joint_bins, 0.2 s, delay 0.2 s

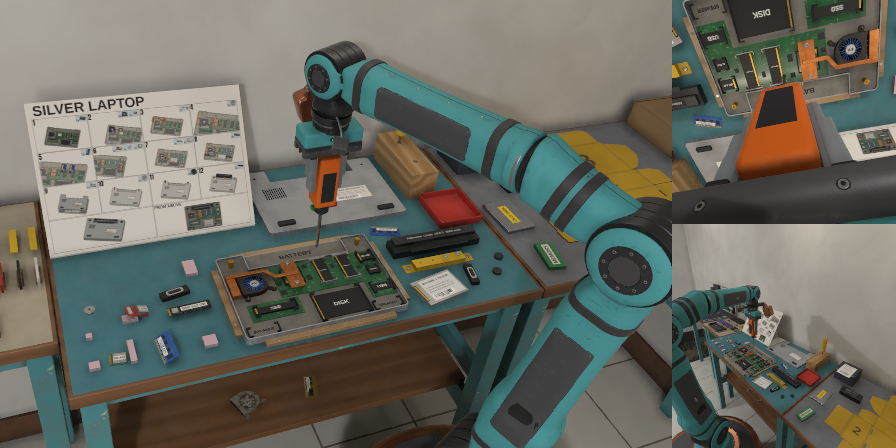R joints -18 -15 106 0 89 24, 483 136 235, 0 0 -100, 11 99 0, 42. Camera -431 733 994, 65 -45 -62, -50 -86 11

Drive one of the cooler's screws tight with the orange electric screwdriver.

126 128 129 128 127 130 57
